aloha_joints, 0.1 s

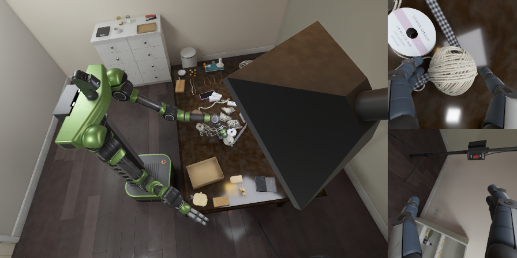R joints 34 22 116 -3 -112 -5, 583 -567 264, 76 -51 -41, 38 -17 91, 126, tips 0 -75 146, 12 74 147, -12 74 147. L joints -6 45 42 49 -54 88, 820 69 40, 40 -8 -91, 28 -94 20, 109, tips 0 63 146, 12 -63 147, -12 -63 147. Torso joints 547. Camera 644 -726 1443, -7 55 -83, 100 0 -8
[-0.107, 0.783, 0.726, 0.853, -0.941, 1.541, 0.86, 0.000, 0.063, 0.146, 0.012, -0.063, 0.147, -0.012, -0.063, 0.147, 0.599, 0.381, 2.022, -0.047, -1.951, -0.082, 1.00, 0.000, -0.075, 0.146, 0.012, 0.074, 0.147, -0.012, 0.074, 0.147, 0.547]

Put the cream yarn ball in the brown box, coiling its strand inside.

[-0.108, 0.787, 0.720, 0.855, -0.938, 1.539, 0.87, 0.000, 0.063, 0.146, 0.012, -0.063, 0.147, -0.012, -0.063, 0.147, 0.599, 0.381, 2.022, -0.047, -1.951, -0.082, 1.00, 0.000, -0.075, 0.146, 0.012, 0.074, 0.147, -0.012, 0.074, 0.147, 0.547]
